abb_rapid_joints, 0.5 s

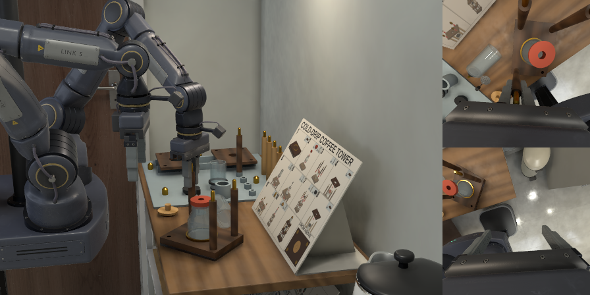R joints -2 -22 -10 119 -24 80 7, 241 -335 293, 0 0 -100, -20 -98 0, 110. L joints -35 43 5 99 -24 54 11, 395 -43 147, 0 0 -100, -70 -71 -1, 18. Torso joints 506. Base. Camera 172 -1631 712, 18 94 -28, 98 -19 -1
T_ROB_R: MoveAbsJ [-1.5,-22.0,-10.2,119.4,-23.9,80.2,7.3], vmax, fine, tool0;
T_ROB_R: g_MoveTo 110.0;
T_ROB_L: MoveAbsJ [-34.7,42.8,4.9,98.8,-24.1,53.9,11.1], vmax, fine, tool0;
T_ROB_L: g_MoveTo 17.8;
Set_torso [505.7];
Set_base [0.0,0.0,0.0];

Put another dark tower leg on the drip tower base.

T_ROB_L: MoveAbsJ [-34.1,42.6,4.9,99.8,-24.1,52.9,10.8], vmax, fine, tool0;
T_ROB_L: g_MoveTo 8.8;
Set_base [0.0,-0.1,0.0];
